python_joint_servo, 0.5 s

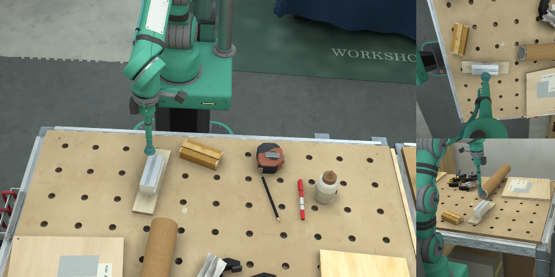R joints 5 10 13 84 -25 86 -122, 586 -43 142, 1 0 -100, 100 5 1, 40. Torso joints 503. Camera 1576 117 1339, -66 0 -75, -3 100 3
arm.servo_j([0.081, 0.169, 0.230, 1.469, -0.438, 1.502, -2.137])
arm.gripper.move(0.040)
torso.move(0.503)

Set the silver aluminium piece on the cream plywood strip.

arm.servo_j([0.081, 0.181, 0.198, 1.433, -0.469, 1.582, -2.168])
